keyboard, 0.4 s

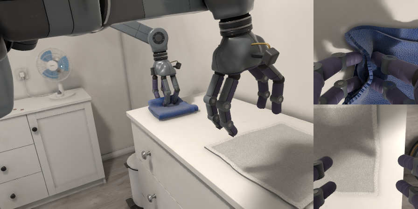R 177 216 520, 15 99 7, -91 16 -38, 99, tips 22 -59 176, 22 59 176, -22 59 176, -22 -59 176. L 12 333 1032, 6 99 -9, 50 -11 -86, 11, tips 22 16 174, 22 -15 174, -22 -15 175, -22 14 174. Camera 1313, -3 31 95, 99 10 0

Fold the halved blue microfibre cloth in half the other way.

L> d1 r11 s2 i1 j1 x11 thumb 0 -15 -8 index 0 20 -11 middle 0 20 -13 ring 0 -20 -12
